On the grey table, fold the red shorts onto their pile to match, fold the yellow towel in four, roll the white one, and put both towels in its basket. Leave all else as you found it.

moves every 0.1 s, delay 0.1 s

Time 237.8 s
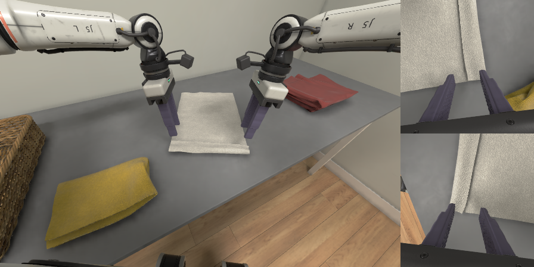C546 R536586331486599492503509600046e590504278 L478585334513599491497492400047e410510295 E506546

R497493496505500500500 L502492495505500500500
R497494496503500500500 L501494495503500500503
R498495497502500500500 L500495496502500500500
R499497497 L500497497
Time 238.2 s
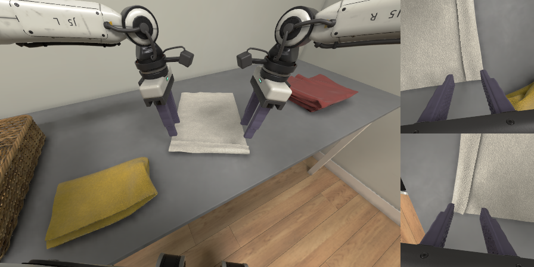C546 R535582329486599500503501600049e593499274 L479582331514599499497499400050e407507291 E506546

L501499498
R500499500500500500500 L500500499500500500500
L500500500
hold
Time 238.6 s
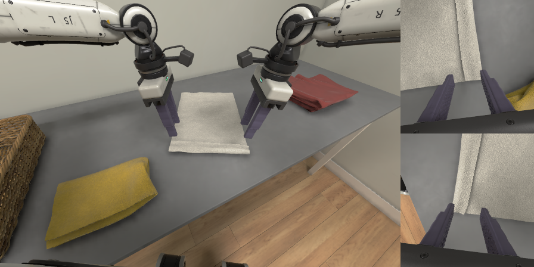C546 R535582329486599500503500600049e593499273 L479582331514599499497499400050e407506291 E506546

hold
R498502498 L502501498
R495504496500500501497 L504503496500500499497
R493505495500500502500 L505505495500500498500
R492507494500500503500 L506507494500500497500
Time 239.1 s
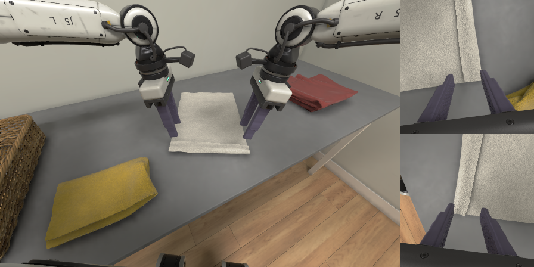C546 R534583328486599500503500600049e593499274 L480582330514599499497499400050e407506291 E506546

R491509493500500503500 L507510493500500497497
R491511492501500503495e501500499 L507512493501500497494
R492513493 L506513494501500497500
R493514494500500502500 L505514495e501503502
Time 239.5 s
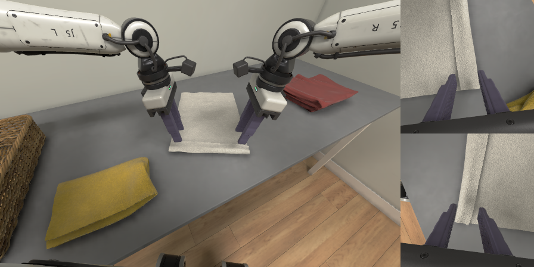C546 R530587325481598501503500600041e594500273 L483586327519598500497500400041e405508291 E506546

R495516496 L504515497e501502502
R498516497500500501497 L502516497500500499497e501505503
R499515497 L500516498
R500514498 L500514499
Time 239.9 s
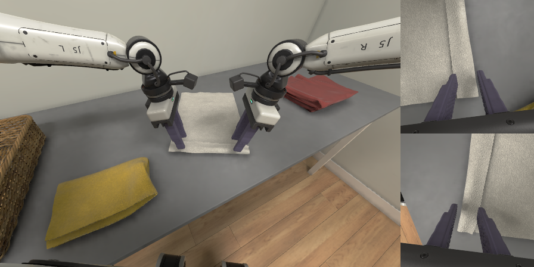C546 R528593323479598501503500600038e594502275 L484593325521598500497500400038e405510292 E506546

R500513499 L500512499
R500511499 L500511499
R500508500 L500508500
R500505500 L500505500
